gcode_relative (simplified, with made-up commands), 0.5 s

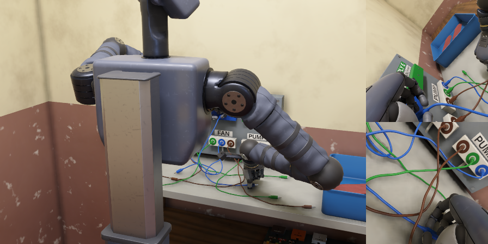R 438 -197 -4, 4 -8 -100, 99 15 3, 0, tips 18 37 105, 19 57 107, 7 44 63, -10 41 56, -21 41 52. L 600 -34 206, 24 -34 -91, 5 94 -34, 2, tips 18 -34 106, 18 -60 108, 6 -44 74, -10 -41 66, -21 -39 59. Base. Camera -971 -456 673, 90 34 -28, 35 -94 -2

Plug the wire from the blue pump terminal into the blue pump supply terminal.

T1 G91 G1 X-0.1 Y-0.3 Z46.7
T1 M100 (middle) 0.0 1.0 -0.7
T1 M100 (ring) 0.4 1.3 -0.4
T1 M100 (little) -1.0 1.0 -0.9
T2 G91 G1 X0.6 Y0.1 Z0.4 A0.0 B0.0 C0.0 S0.0
T2 M100 (index) 0.5 5.2 -0.3
